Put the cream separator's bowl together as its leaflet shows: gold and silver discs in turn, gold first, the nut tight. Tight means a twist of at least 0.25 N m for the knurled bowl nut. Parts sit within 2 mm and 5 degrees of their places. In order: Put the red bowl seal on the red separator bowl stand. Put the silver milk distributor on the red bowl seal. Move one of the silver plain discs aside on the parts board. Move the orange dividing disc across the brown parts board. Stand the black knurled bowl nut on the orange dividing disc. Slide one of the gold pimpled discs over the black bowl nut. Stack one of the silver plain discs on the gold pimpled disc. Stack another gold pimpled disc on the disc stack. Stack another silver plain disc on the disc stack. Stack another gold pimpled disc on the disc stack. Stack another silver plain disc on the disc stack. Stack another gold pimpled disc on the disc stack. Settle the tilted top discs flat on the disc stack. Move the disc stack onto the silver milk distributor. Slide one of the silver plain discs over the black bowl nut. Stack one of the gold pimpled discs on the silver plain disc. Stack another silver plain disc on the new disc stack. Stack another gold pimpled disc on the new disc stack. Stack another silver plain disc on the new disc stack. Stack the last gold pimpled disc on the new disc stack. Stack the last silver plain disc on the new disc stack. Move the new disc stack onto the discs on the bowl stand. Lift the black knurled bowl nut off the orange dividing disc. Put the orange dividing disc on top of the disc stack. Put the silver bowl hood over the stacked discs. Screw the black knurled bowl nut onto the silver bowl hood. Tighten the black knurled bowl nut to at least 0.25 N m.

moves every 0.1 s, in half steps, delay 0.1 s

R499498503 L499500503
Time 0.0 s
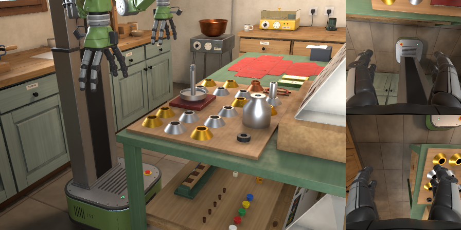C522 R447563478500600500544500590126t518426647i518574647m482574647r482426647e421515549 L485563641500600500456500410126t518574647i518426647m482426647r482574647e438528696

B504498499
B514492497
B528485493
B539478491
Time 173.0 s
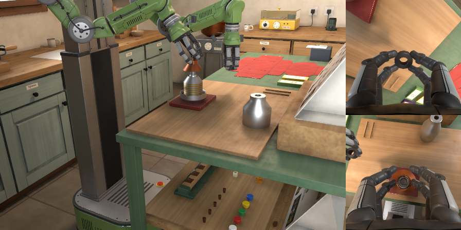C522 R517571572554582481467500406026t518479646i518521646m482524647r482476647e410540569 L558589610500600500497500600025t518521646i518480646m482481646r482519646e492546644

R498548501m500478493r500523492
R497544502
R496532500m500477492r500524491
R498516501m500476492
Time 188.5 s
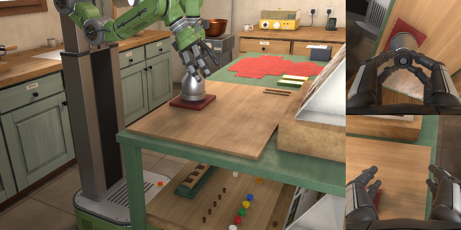C522 R523568513554582482467500405110t519437646i518563647m482563647r482437647e429541564 L514577572499600500599501488023t519519645i518480645m482482646r482517645e477529639

L503504508500628500500e500502500
L503504508500630500500e500502500
L503504508500628500500e500502500
L504504507502628499500e500502500
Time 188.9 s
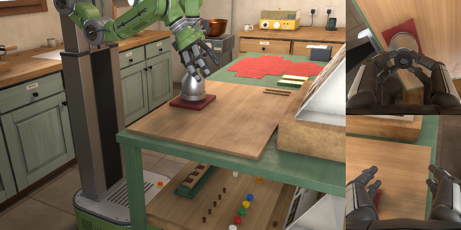C522 R523567513554582482467500405110t519437646i518563647m482563647r482437647e429541564 L514577573500600500553500415023t519520646i518480645m482483645r482517645e477529639

L503504505500628500500e500502500
L503504505500630500500e500500500
L503504505500628500500e499502503
L503504505499620498500
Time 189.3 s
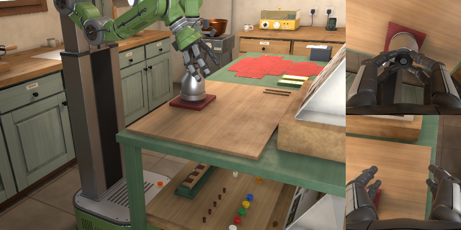C522 R523567513554582482467500405110t519437646i518563647m482563647r482437647e429541564 L514577573500600500467500406023t519520646i518480645m482483645r482517645e477529639

L502504503500580500500e500500500
hold
hold
hold
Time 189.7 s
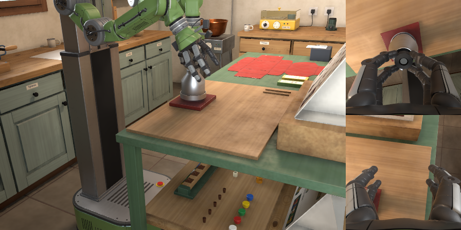C522 R523567513554582482467500405110t519437646i518563647m482563647r482437647e429542564 L514577573500600500428500430023t519520646i518481645m482483645r482518645e477529639

Lt500494498i500510497m500507498r500493498
Lt500498499i500504499m500502499r500497499
Lt500501500i500499500m500499500r500501500
Lt500501500m500499500r500501500
L501502502t500502500i500498500m500498500r500502500
Li500498500m500498500
L501500502500492500500
L498498501501452497500r500501500
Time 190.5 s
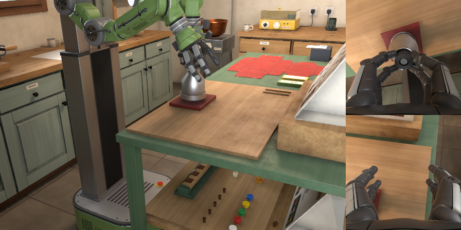C522 R523568513554582482467500405110t519437646i518563647m482563647r482437647e429542564 L514577573499600500428500430029t519523646i518478645m482481645r482520645e477529639

L498494501501406497500i500501500
L498494501500380500500i500501500
L498496501500374500500
L498498501500374500500
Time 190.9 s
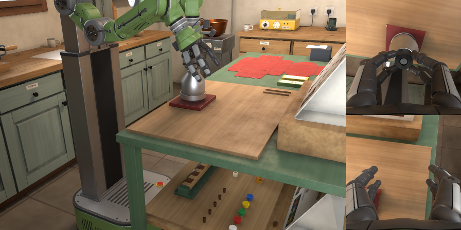C522 R523568513554582482467500405110t519437646i518563647m482563647r482437647e429542564 L514577573500600500475500403029t519523646i518478645m482480645r482521645e477532638

L498500501500374500500
L499500503500374500500e501510497
L499500503500374500500r500499500
L499498503500374500500e503502498
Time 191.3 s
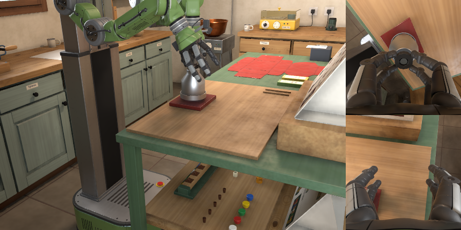C522 R523568513554582482467500405110t519437646i518563647m482563647r482437647e429541564 L514577573500600500560500420029t519523646i518478645m482480645r482521645e478536637

L499500503500374500500e502500499
L499500503500374500500e502496499
L498500504500374500500e502500499
L499498503500374500500e502500499
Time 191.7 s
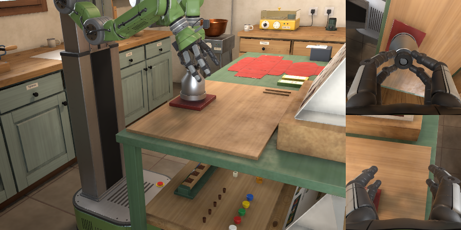C522 R523568513554582482467500405110t519437646i518563647m482563647r482437647e428541564 L514577573500600500600500497029t519523646i518478645m482479645r482521645e478536637

L499500503500372500500r500498500e502500499
L499500503500372500500m500502500e502500499
L497498502500374500500m500503499e502500499
L497498502500374500500e502500499
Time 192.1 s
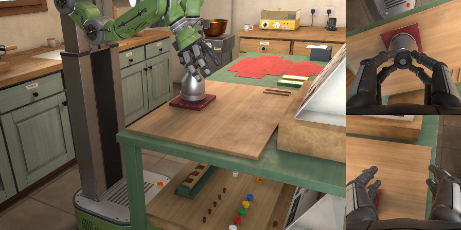C522 R523568513554582482467500405110t519437646i518563647m482563647r482437647e428541564 L514577573500600500564500577029t519523646i518478645m482478646r482520646e478536637

L498498501500374500500e500500500
L499500503500374500500m500503499e500502500
L498500504500374500500e503502501
L498500504500374500500m500504499r500500499e501500502
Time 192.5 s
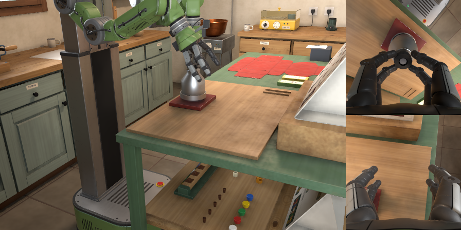C522 R523568513554582482467500405110t519437646i518563647m482563647r482437647e428541564 L514577573500600500481500598029t519523646i518478645m482479645r482520646e478536637

L499498503499374498500
L499498503499372498500e501512497
L499498503499380498500r500501500
L499498503500422500500
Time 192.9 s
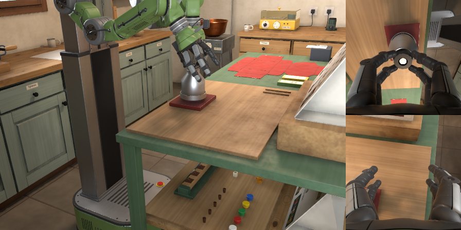C522 R523568513554582482467500405110t519437646i518563647m482563647r482437647e428541564 L514577573500600500411500546029t519523646i518478645m482480645r482520645e478538637

hold
hold
hold
Lt499497501i500503501m500497502r500499502
hold
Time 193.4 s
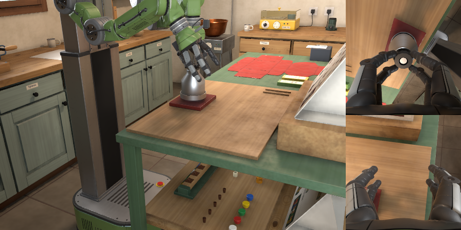C522 R523567513554582482467500405110t519437646i518563647m482563647r482437647e428541564 L514577573500600500401500513029t519523646i518478645m482481645r482521645e478539636

Lt499496500i500498501m500497501r500498501
Lt500498499i500502499m500503499r500498499
Lt500495498i500508497m500508497r500494497
Lt500496498i500509497
L498498501500526500500t500495498i500510497m500508498r500493498
L498498501500574500500t500494498r500493498
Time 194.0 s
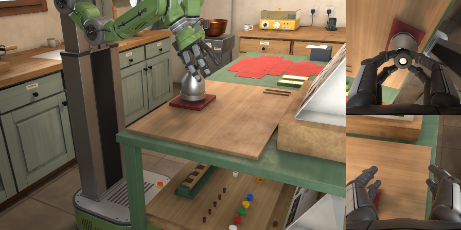C522 R523568513554582482467500405110t519437646i518563647m482563647r482437647e429541564 L514577573500600500401500514025t518520646i518479646m482481645r482518645e478539636

L497498502498610501500
L497498502498624501500i500510497m500507498r500492498
Re502502499 L497500502500626500500t500493498i500512496m500509497r500491497e497474507
L497500502500628500500i500514495m500511496r500490496
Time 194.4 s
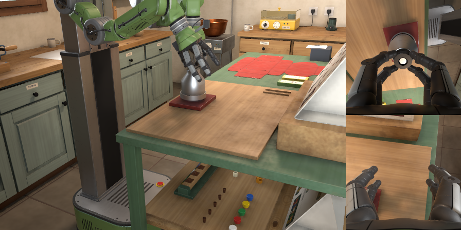C522 R523568513554583482467500405110t519437646i518563647m482563647r482437647e428541564 L514577573500600500430500572024t519520646i518480646m482481646r482518645e478537637

L497498502500626500500t500492497m500512496r500489496
L497498502500626500500
L497498502500626500500
L497498502500626500500
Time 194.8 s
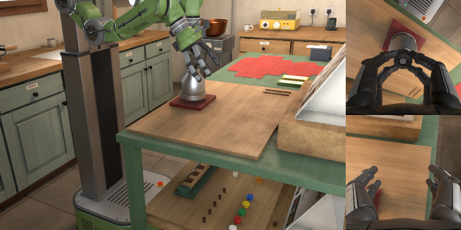C522 R523568513553583482467500405110t519437646i518563647m482563647r482437647e429541564 L515577573500600500513500599023t519519646i518480646m482482645r482517645e477532638

L495498503500626500500e500494500
L496498505500626500500
L496498505500626500500e500498500
Re498494501 L496498505500626500500e502502499
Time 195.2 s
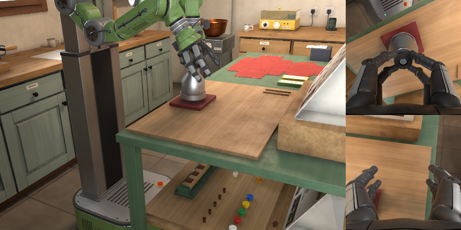C522 R523568513553583482467500405110t519437646i518563647m482563647r482437647e429542564 L514577573500600500585500552022t519519645i518481646m482482645r482518645e477530639

L496498505500626500500
L498498504500626500500e501496497
L499498506500626500500e501500497
L499498506500626500500e502506496
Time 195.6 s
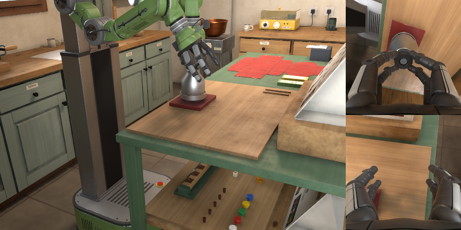C522 R523568513554583482467500405110t519437646i518563647m482563647r482437647e428541564 L514577573500600500594500466022t519519646i518481645m482483645r482518645e477529639

L499498506500626500500e501502497
L500498504500626500500e502498499
L499498503500626500500e502498499
L499498503499626498500e502502499
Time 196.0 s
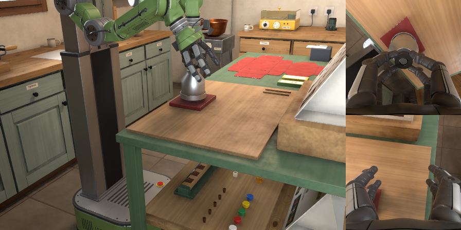C522 R523567513554582482467500405110t519437646i518563647m482563647r482437647e429541564 L514577573499600500532500405022t519519646i518481645m482483645r482518646e477529639

L499498503499626498500e500500500
L499498503500626500500e500498500
L499498503500600500500m500509497
L499498503500552500500
